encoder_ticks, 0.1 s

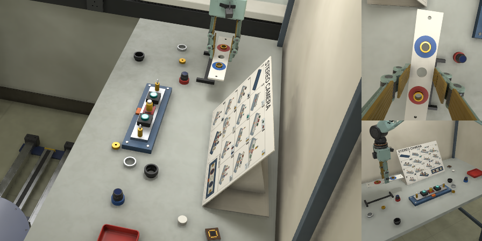R joints -35 58 66 0 55 126, 844 582 937, 2 2 -100, -100 2 -2, 55. Torso joints 165. Base. Camera 889 -829 1851, -9 74 -67, 98 19 8
1644,2709,2794,2051,2672,3486,55,165,0,0,2048

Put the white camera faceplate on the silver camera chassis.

1655,2663,2901,2050,2628,3476,46,165,0,0,2048
